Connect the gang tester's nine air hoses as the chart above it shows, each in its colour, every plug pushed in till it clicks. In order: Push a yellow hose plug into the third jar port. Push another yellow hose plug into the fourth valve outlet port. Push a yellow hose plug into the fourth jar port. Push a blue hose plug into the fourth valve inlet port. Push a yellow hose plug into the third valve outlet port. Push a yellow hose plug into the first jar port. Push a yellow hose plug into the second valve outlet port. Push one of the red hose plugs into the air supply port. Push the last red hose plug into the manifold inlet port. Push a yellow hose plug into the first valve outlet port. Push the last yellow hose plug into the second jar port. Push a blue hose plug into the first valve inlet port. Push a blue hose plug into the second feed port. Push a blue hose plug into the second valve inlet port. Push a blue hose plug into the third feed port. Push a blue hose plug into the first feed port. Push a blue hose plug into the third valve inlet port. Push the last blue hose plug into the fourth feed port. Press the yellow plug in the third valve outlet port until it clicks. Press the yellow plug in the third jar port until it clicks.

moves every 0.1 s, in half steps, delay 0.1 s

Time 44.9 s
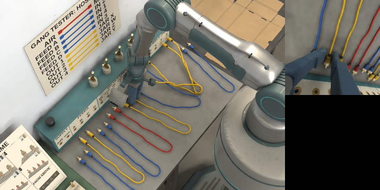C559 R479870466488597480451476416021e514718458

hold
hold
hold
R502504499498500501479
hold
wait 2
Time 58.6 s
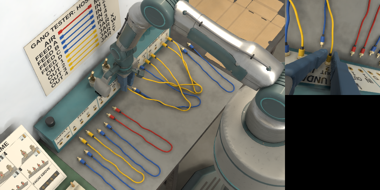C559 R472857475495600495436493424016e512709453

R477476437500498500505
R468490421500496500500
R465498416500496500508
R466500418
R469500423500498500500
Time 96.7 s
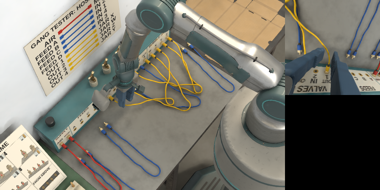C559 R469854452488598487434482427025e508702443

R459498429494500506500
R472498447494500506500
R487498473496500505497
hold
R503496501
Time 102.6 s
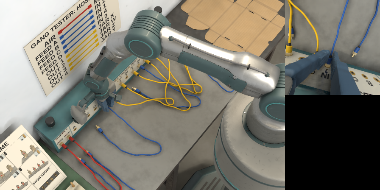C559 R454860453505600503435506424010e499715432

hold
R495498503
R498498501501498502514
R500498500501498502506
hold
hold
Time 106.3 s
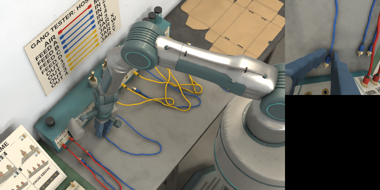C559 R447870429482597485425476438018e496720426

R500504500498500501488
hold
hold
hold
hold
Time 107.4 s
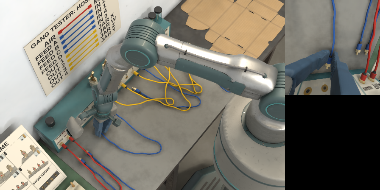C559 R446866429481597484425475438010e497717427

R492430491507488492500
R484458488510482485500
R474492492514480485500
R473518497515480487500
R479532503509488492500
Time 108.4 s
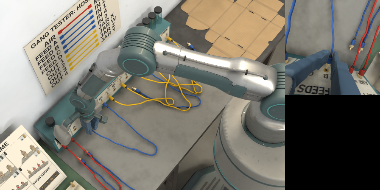C559 R439860428495600494436493424010e495716419

hold
hold
R499498503
R497500506
R495500507
R492498509
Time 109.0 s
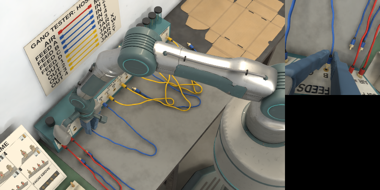C559 R438860428495600494436493424010e495717419

R490496510
R490496510
R486496512
R485498513
R486498512501500502500
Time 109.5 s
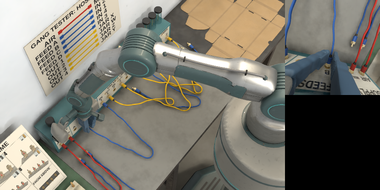C559 R436860430496600494436493424010e494719420

hold
hold
R497498502
R502498499501500502515
R502498499501500502506
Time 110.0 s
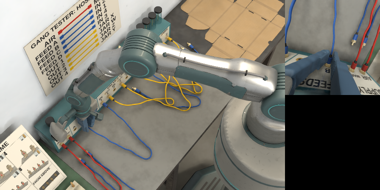C559 R435860431496600495435493424010e494720420

hold
hold
hold
hold
R503492498
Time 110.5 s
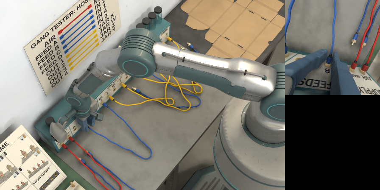C559 R435860431496600495436493424016e494720420

R504474495
R505456485500500500504
R509462456
R513480423500498500508
R516494408
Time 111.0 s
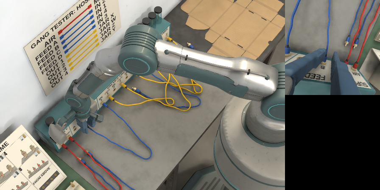C559 R436853424495600495436493424023e495713417

R515500410500498500500
R514502428
R509500448
R506498474
R505496493498500501505
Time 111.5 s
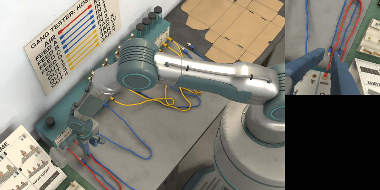C559 R439854404496600495437494423024e494709404

hold
hold
hold
R502498499500500500497
hold
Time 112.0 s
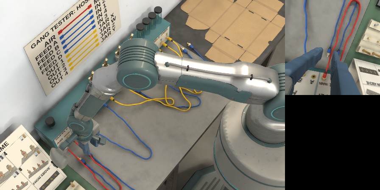C559 R439854404495600495437493423029e494709403

hold
hold
hold
R511500507491500505496
R517506513484500512493
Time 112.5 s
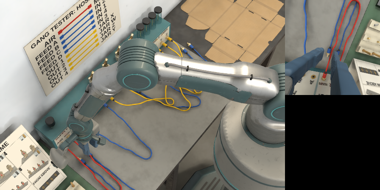C559 R439854404495600494437492423022e494709403

R518524520481500515500
R516540516485500513500
R504548500491500508500
R488544484
R484536477
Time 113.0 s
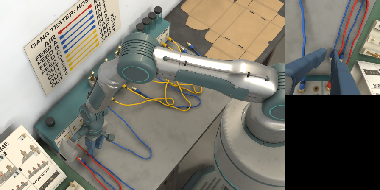C559 R441864406485597481438476425019e494714412

R487528482
R495520491
R501514497
R502506499
hold
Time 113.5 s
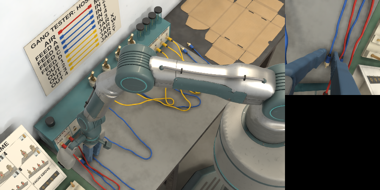C559 R438870403485597482438476425019e492722409

hold
R502502499498500501490
R502502499498500501490
R502502499500500500481
hold
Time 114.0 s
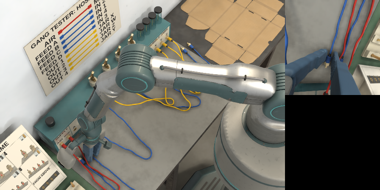C559 R438870403485597482438476425011e492723409

hold
hold
hold
hold
R503478498
R502450499
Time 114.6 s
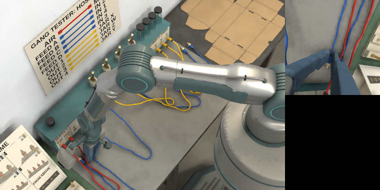C559 R438870403485597482438476425010e492723409

R506422506
R515412519502500499500
R531432549504500495500
R545462578508500493500
R553486592508500491500
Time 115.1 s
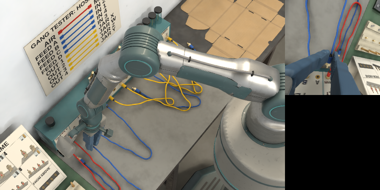C559 R442852410486598484438479425010e496706411

R556496593510502490500
R556498593513502490500
R558498593513500490500
R558500593511500491500
R556500593511500491500
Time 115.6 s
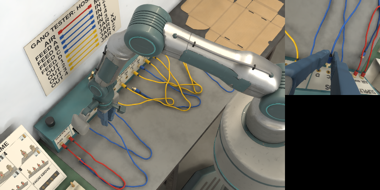C559 R456852435494600493436491423010e500702425

R556500593511500491500
R554500594511502491500
R547510589511502491500
R536522578509500492500
R519534553506500494500
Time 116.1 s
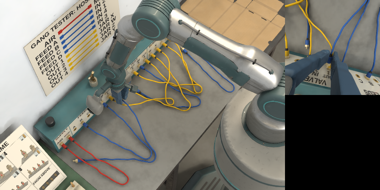C559 R469854459502600502436502423010e505702438

R504536530505500497500
R500524512
hold
hold
hold
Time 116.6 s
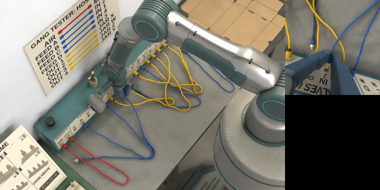C559 R470860465504600504436506424010e505710442

R501498502
hold
hold
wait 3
R498498501
R493498504
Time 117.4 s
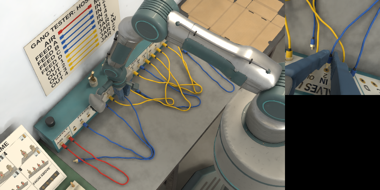C559 R470860466504600504436506424010e505710442

R491496508
R492496509
R492498509
R488498511
R486496512
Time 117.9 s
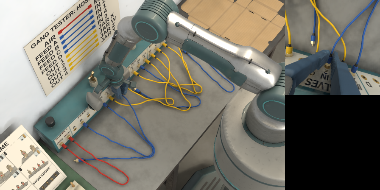C559 R467860468504600504436506424010e505711443

R485496513
R485498513
hold
hold
R495496503
R498496501499500503514
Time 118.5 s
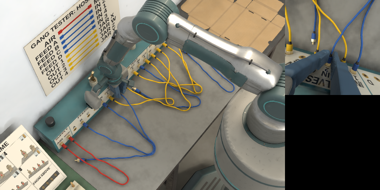C559 R466860469505600504436506424010e505713443

R499496498499500503506
hold
hold
R504494500
R506476499
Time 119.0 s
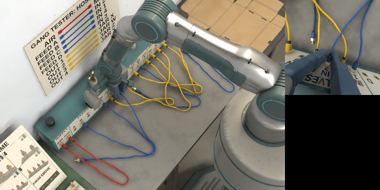C559 R465860469503600504435505424016e505712443

R511460498500498500504
R536464510498496504500
R563478521492494507506
R579490528489492509500
R577498529489492509500
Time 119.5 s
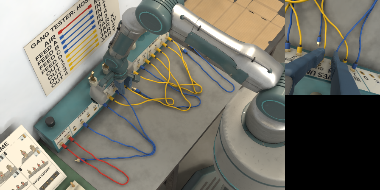C559 R473853470501600501438501422023e510704447

R561502522491494505500
R543502514495496503500
R523500508
R508498502500498500505
hold
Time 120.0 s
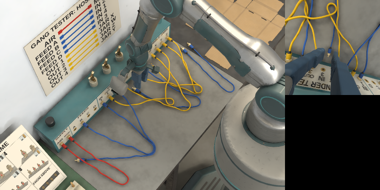C559 R487854476495600495442493419023e518701456

hold
R501498497500500500497
hold
hold
hold
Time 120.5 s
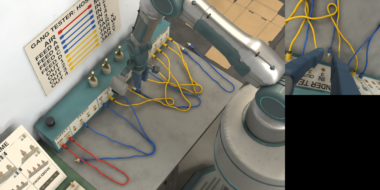C559 R487854476496600495442493419026e518701456

hold
hold
hold
R501498497
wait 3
R507518505500500500493
R511540507500498500500
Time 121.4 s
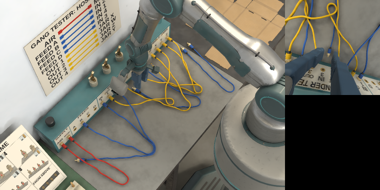C559 R486854476496600495442493419026e518701456

R505552501
R497552490
R492542486
R493530488
R496520493
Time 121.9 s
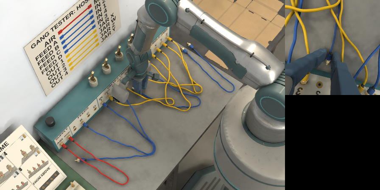C559 R486867475496600494443493418019e515713458

R501514497
R502506499
hold
hold
R503502498486500508497
R503502498475500517500
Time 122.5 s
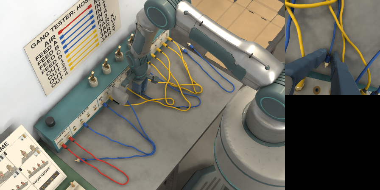C559 R486870475496600494443493418019e514716458

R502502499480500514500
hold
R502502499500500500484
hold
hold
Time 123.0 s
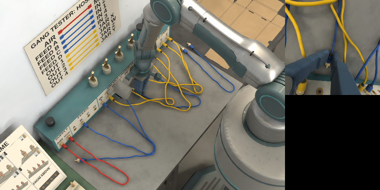C559 R486870475488598482444478420010e518718464

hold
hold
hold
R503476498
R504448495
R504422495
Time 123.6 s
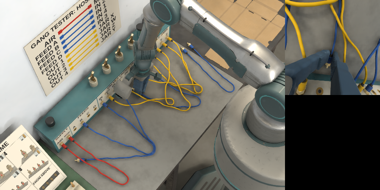C559 R486869475488598482444478420009e519716463

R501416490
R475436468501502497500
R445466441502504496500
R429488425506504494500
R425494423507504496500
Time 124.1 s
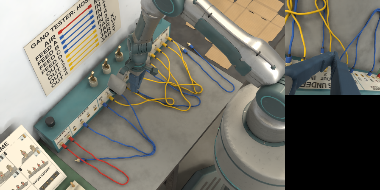C559 R478852466489598484442481421000e514701451

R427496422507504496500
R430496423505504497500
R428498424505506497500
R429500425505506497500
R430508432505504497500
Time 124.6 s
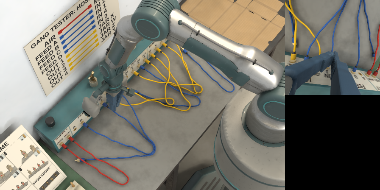C559 R458852445493599491438489422000e502703432

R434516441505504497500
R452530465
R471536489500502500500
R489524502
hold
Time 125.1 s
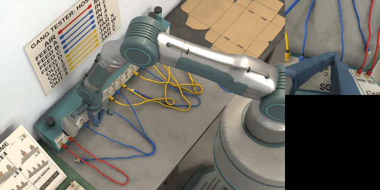C559 R445858435496600494436493424000e497713424

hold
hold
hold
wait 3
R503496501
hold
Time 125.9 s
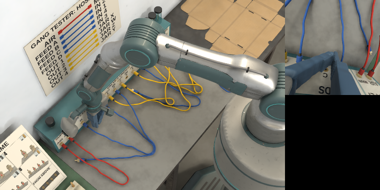C559 R444859435495600494436493424000e496714424

hold
R503498501
R507486505
R517462513500498500500
R534454531500494500514
R560468556500490500508
R576486572500488500512
